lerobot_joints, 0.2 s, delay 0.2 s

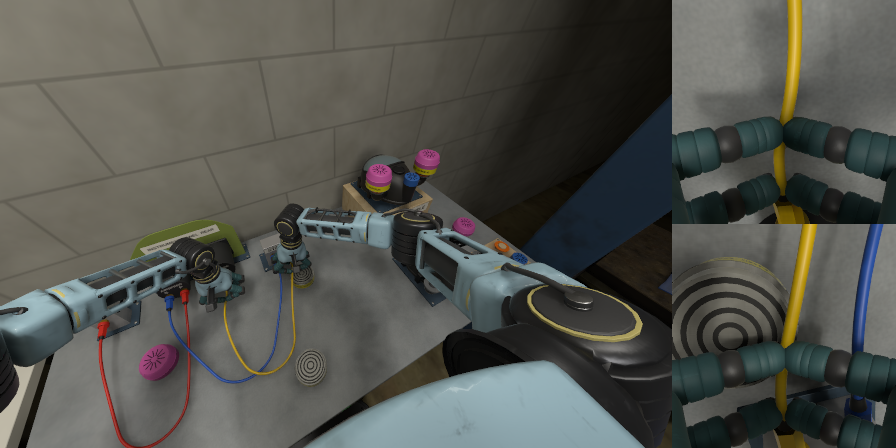R joints 59 22 -77 67 68 -73 -36, 536 -98 46, 3 13 -99, 18 97 14, 0, tips 19 -6 108, 19 7 108, -19 8 109, -19 -9 109. L joints 81 17 -115 66 -89 59 131, 540 102 47, 5 -1 -100, 18 98 0, 0, tips 19 6 108, 19 -8 108, -19 -10 109, -19 9 109. Torso joints 814. Base. Camera 120 -38 675, 61 -33 -73, -47 -88 0
{"right_j1.pos": 58.9, "right_j2.pos": 22.4, "right_j3.pos": -76.9, "right_j4.pos": 67.3, "right_j5.pos": 67.9, "right_j6.pos": -73.0, "right_j7.pos": -36.4, "right_grip.pos": 0, "right_thumb_x.pos": 18.6, "right_thumb_y.pos": -5.9, "right_thumb_z.pos": 107.9, "right_index_x.pos": 18.6, "right_index_y.pos": 7.0, "right_index_z.pos": 108.0, "right_middle_x.pos": -18.6, "right_middle_y.pos": 8.0, "right_middle_z.pos": 109.0, "right_ring_x.pos": -18.6, "right_ring_y.pos": -8.6, "right_ring_z.pos": 109.1, "left_j1.pos": 81.3, "left_j2.pos": 16.9, "left_j3.pos": -115.0, "left_j4.pos": 66.0, "left_j5.pos": -88.6, "left_j6.pos": 59.1, "left_j7.pos": 130.7, "left_grip.pos": 0, "left_thumb_x.pos": 18.6, "left_thumb_y.pos": 6.4, "left_thumb_z.pos": 108.2, "left_index_x.pos": 18.6, "left_index_y.pos": -7.7, "left_index_z.pos": 108.4, "left_middle_x.pos": -18.6, "left_middle_y.pos": -9.6, "left_middle_z.pos": 109.2, "left_ring_x.pos": -18.6, "left_ring_y.pos": 8.5, "left_ring_z.pos": 109.4, "t1.pos": 814.1, "forward.pos": 0.0, "left.pos": 0.0, "turn_left.pos": 0.0}

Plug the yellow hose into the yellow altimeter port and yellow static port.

{"right_j1.pos": 59.3, "right_j2.pos": 21.9, "right_j3.pos": -76.7, "right_j4.pos": 66.3, "right_j5.pos": 68.3, "right_j6.pos": -73.4, "right_j7.pos": -37.2, "right_grip.pos": 0, "right_thumb_x.pos": 18.6, "right_thumb_y.pos": -13.5, "right_thumb_z.pos": 106.9, "right_index_x.pos": 18.6, "right_index_y.pos": 11.5, "right_index_z.pos": 105.5, "right_middle_x.pos": -18.6, "right_middle_y.pos": 11.5, "right_middle_z.pos": 105.6, "right_ring_x.pos": -18.6, "right_ring_y.pos": -11.6, "right_ring_z.pos": 105.6, "left_j1.pos": 81.3, "left_j2.pos": 16.7, "left_j3.pos": -114.8, "left_j4.pos": 65.2, "left_j5.pos": -88.1, "left_j6.pos": 59.5, "left_j7.pos": 129.9, "left_grip.pos": 12, "left_thumb_x.pos": 18.6, "left_thumb_y.pos": 17.1, "left_thumb_z.pos": 108.8, "left_index_x.pos": 18.6, "left_index_y.pos": -17.6, "left_index_z.pos": 109.1, "left_middle_x.pos": -18.6, "left_middle_y.pos": -17.3, "left_middle_z.pos": 108.9, "left_ring_x.pos": -18.6, "left_ring_y.pos": 17.4, "left_ring_z.pos": 109.0, "t1.pos": 814.0, "forward.pos": -0.4, "left.pos": 0.0, "turn_left.pos": 0.0}
